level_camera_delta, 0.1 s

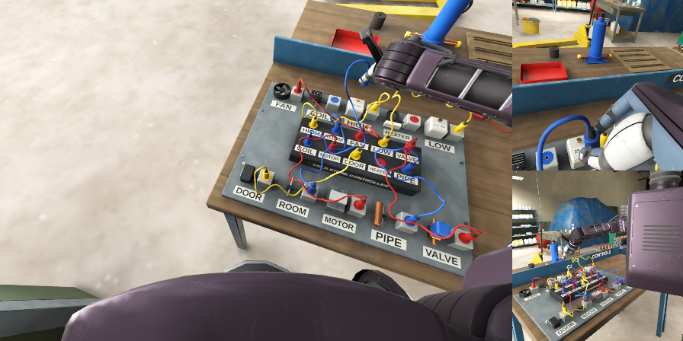R 271 398 467, -24 85 46, 87 -3 50, 4, tips 13 27 104, 13 50 106, 6 38 53, -8 36 47, -18 35 43. Base. Head 0 62. Camera 610, 0 88 47, 100 0 0

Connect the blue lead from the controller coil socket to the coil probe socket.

R494533546507515504496t501513496i502487495m500500500r500500500l500500500 B500500500 E501500
